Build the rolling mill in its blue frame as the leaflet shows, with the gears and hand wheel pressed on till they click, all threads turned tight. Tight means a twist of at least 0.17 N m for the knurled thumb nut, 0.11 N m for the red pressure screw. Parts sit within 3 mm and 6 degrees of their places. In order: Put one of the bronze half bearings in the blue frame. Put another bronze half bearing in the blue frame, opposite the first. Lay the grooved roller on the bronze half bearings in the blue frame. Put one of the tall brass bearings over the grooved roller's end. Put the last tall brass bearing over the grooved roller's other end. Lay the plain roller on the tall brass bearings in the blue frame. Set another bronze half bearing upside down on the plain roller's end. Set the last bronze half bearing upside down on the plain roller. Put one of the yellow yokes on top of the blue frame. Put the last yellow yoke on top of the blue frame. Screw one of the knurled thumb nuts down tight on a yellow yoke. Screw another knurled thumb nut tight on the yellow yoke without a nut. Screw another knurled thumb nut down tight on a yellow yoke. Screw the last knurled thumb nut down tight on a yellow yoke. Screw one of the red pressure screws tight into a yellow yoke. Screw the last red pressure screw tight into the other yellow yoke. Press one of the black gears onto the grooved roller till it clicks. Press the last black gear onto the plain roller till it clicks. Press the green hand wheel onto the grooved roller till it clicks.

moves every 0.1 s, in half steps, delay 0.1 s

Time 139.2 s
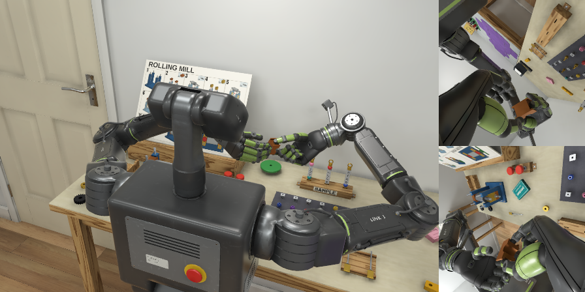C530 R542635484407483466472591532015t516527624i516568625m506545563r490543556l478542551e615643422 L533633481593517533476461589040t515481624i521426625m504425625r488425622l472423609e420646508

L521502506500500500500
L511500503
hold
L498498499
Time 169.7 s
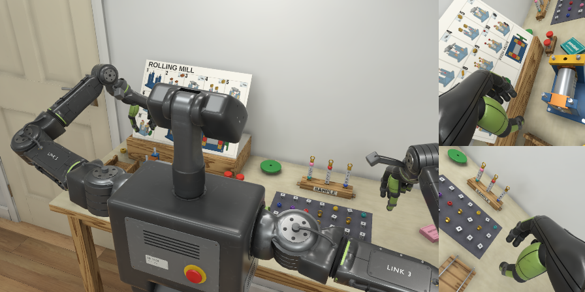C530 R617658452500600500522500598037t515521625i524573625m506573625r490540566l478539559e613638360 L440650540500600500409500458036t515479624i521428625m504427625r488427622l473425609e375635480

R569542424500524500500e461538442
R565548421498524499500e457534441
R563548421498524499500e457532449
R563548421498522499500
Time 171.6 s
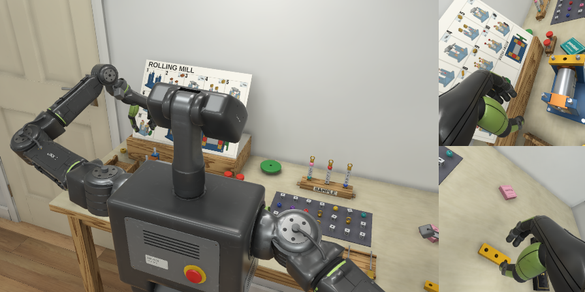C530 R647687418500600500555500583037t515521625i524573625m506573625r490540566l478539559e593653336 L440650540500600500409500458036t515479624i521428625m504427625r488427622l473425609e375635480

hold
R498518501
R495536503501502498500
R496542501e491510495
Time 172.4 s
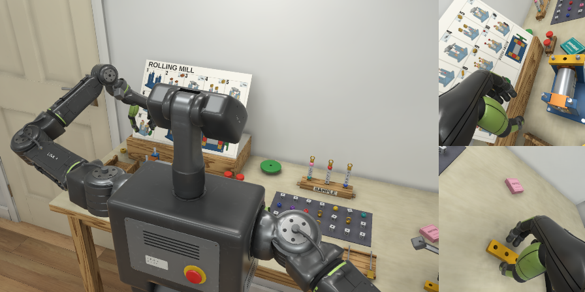C530 R646697419500600500556499583037t515521625i524573625m506573625r490540566l478539559e592655336 L440650540500600500409500458036t515479624i521428625m504427625r488427622l473425609e375635480

R500512500
hold
hold
R500502500
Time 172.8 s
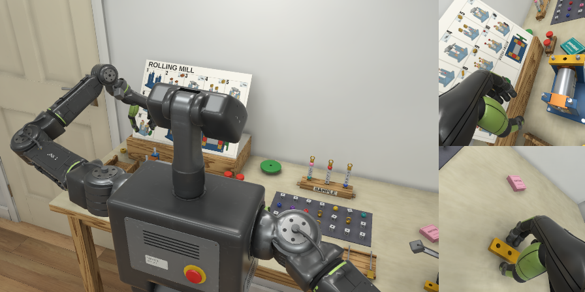C530 R646700419501600500556500583037t515521625i524573625m506573625r490540566l478539559e592656336 L440650540500600500409500458036t515479624i521428625m504427625r488427622l473425609e375635480

hold
Rt500507500i500495500m500494500
Rt500512500i500489500m500488500
Ri500488500
Rt501512497i499496499m500496498r500500499
Rt502521493i498494497m500494496r500500497l501500498
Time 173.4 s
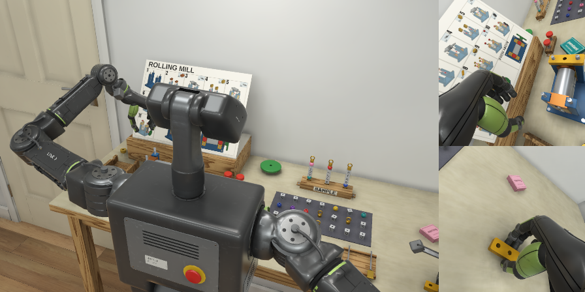C530 R646700419501600499556500583022t515527625i524564626m506564626r490540566l478539559e592655336 L440650540500600500409500458036t515479624i521428625m504427625r488427622l473425609e375635480

Rt503529489i498490496m500490495
Rt503526490r500500497l501501497
Rt503526490i498487496m499487495r500500497
Rr500500497l501500498
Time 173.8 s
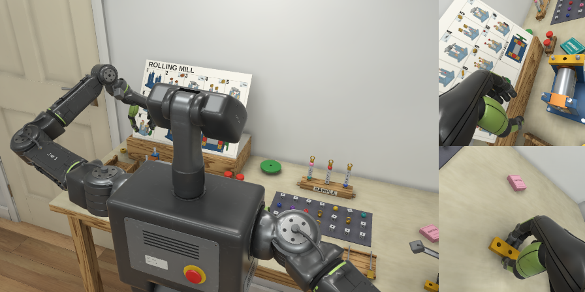C530 R646700419501600499556500583019t515531624i524565625m506564624r490540563l479540557e592655336 L440650540500600500409500458036t515479624i521428625m504427625r488427622l473425609e375635480

Rr500500497l500500498
hold
R500498500t502525490r500501497l500500498
R499486502
R499468504i499486496r500501498l500501498
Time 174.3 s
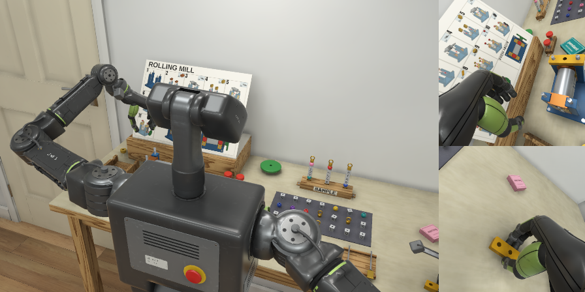C530 R646700419501600500556500583018t515531624i523565625m505564625r490541559l479540554e592655336 L440650540500600500409500458036t515479624i521428625m504427625r488427622l473425609e375635480

R489450509500496500500
R476440518500490500500r499501498
R452448536500480500500e510496507
R432462553500472500500r499501499l500501499e515498513
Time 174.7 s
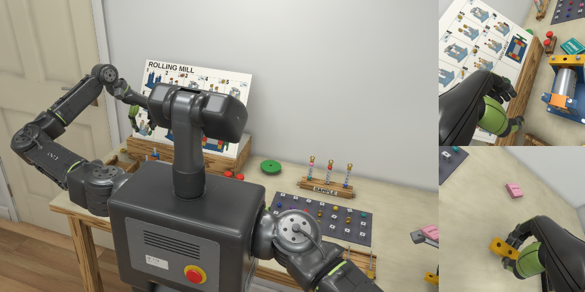C530 R644691420501600500553500585018t515531624i523564625m505564625r490542557l479541552e593653336 L440650540500600500409500458036t515479624i521428625m504427625r488427622l473425609e375635480

R421468562500468500500e520494516
R418470563500468500500e524488518
R419472561502468501500e527488523
R422474558502468501500e529486528
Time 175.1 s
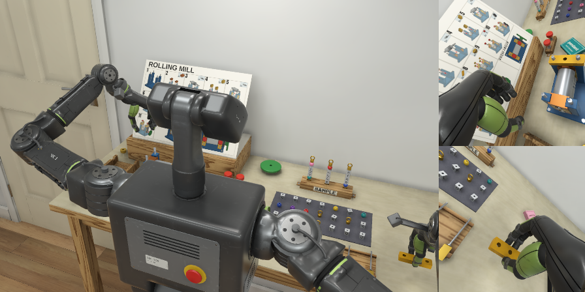C530 R628684432501600500533500594018t515531624i523564625m505564625r490542556l478542551e597652339 L440650540500600500409500458036t515479624i521428625m504427625r488427622l473425609e375635480

R433476551499472502500e531482528
R441480543499476502500e529482529
R451482538500480500500e525490528
R457484531502484501500e520490525
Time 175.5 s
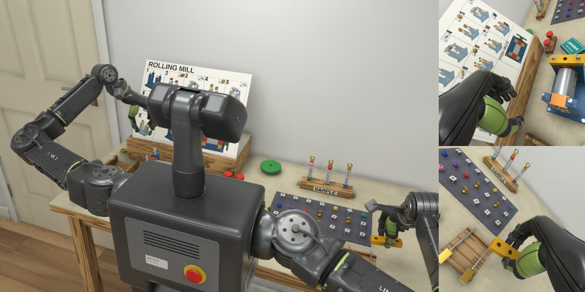C530 R613680443501600500513500599018t515531624i523564625m505564625r490542556l478542551e603649346 L440650540500600500409500458036t515479624i521428625m504427625r488427622l473425609e375635480

R476490518502490501500
hold
R500496500
hold
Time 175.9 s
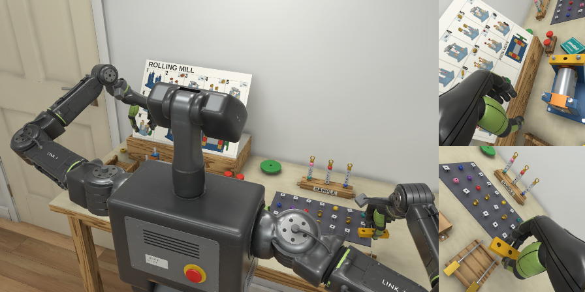C530 R607678447501600501505499600018t515531624i523564625m505564625r490542556l478542551e606647349 L440650540500600500409500458036t515479624i521428625m504427625r488427622l473425609e375634480

hold
B499506500
B497516500
Rt501525491r500501500 B494528500
B492538499
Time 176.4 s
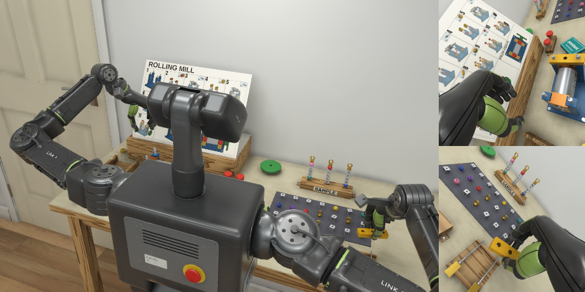C530 R606678447500600501505499600018t515531624i523564625m505564625r490542556l478542551e603647350 L439650540500600500409500458036t515479624i521428625m504427625r488427622l473425609e372634480

B490547499
B488554499
B487559500
B487561500
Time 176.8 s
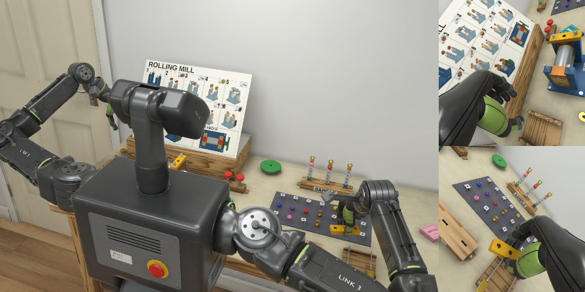C530 R585678450501600501505499600018t513530624i523563625m505564625r490543556l478542551e584647352 L418651543500600500409500458036t515479624i521428625m504427625r488427622l473425609e353635483

B487562499
B487560499
B488556499
B489550500
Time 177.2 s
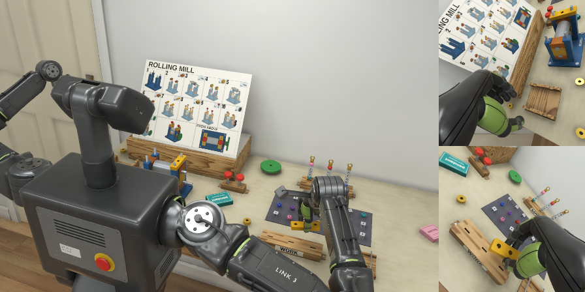C530 R558678453501600501505499600018t513530624i523563625m505564625r490543556l478542551e557647355 L392650547500600500409500459036t515479624i521428625m504427625r488427622l473425609e327634487

Rt504526491 B491542500
B493533500
B495522499
B498511500
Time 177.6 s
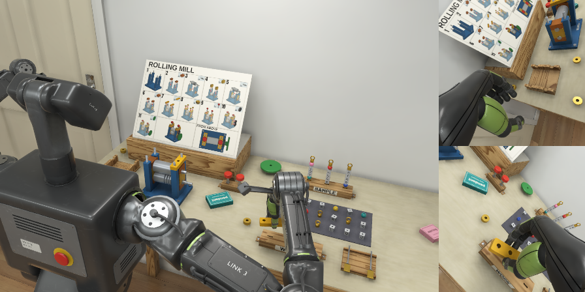C530 R539677456501600501505499600018t514530624i523563625m505564625r490543556l478542551e538647358 L372651550501600500409501458036t515479624i521428625m504427625r488427622l473425609e308634490

hold
hold
R502500501
hold
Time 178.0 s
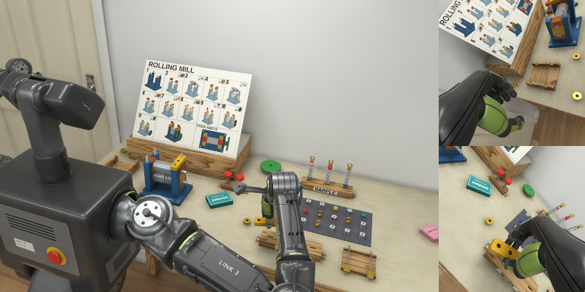C530 R537678456501600501506499600018t514530624i523563625m505564625r490543556l478542551e535647359 L371650550500600500409500459036t515479624i521428625m504427625r488427622l473425609e305634490

hold
hold
hold
hold
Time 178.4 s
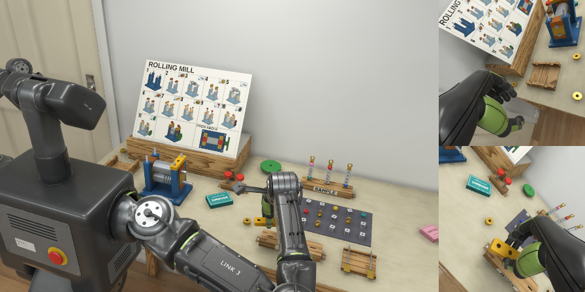C530 R537678457501600501505499600018t514530624i523563625m505564625r490543556l478542551e535647359 L370650550500600500409500459036t515479624i521428625m504427625r488427622l473425609e305634490

R481492513500492500500
R460484530500484500500
R443478544500478500500
R433476551500474500500
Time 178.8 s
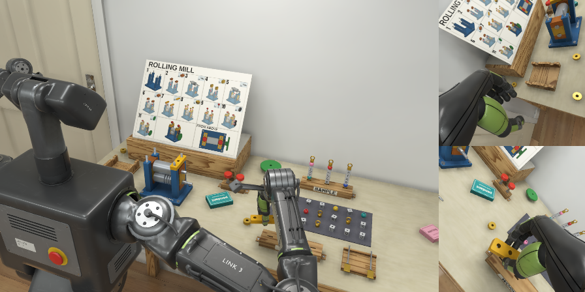C530 R533677459501600501500499600018t514530624i523563625m505564625r490543556l478542551e537645362 L371650550500600500409500459036t515479624i521428625m504427625r488427622l473425609e305634490

R425474557500470500500
R419472561500466500500
R417470563500466500500
R417470563502466501500
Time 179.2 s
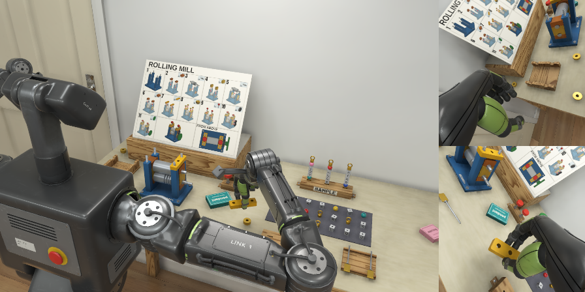C530 R517672471501600500478500598018t514530624i523563625m505564625r490543556l478542551e545636376 L370650550500600500409500459036t515479624i521428625m504427625r488427622l473425609e305634490

R417470561502466501500e517446597
R418472559502468501500e508444600
R418470559502468501500e499444602
R417470561500466500500
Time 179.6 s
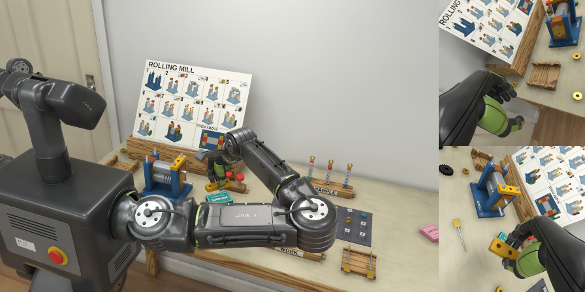C530 R499666484501600501455500589018t514530624i523563625m505564625r490543556l478542551e549625398 L371650550500600500409500459036t515479624i521428625m504427625r488427622l473425609e305634490

R417470561500466500500
R418470559501466502500t504526490i498487495m500488495
R418470557501468502500
R420470558502468501500e459472601
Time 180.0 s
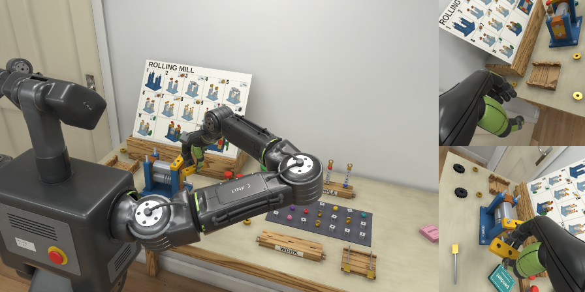C530 R481660497501600500434500575018t514530624i523563625m506564625r490543556l478542551e545616421 L370651551500600500409500459036t515479624i521428625m504427625r488427622l473425609e305635490

R420472559502466501500e454478599
R420472559502466501500e449486595
R420472558500468500500
R423472554500470500500
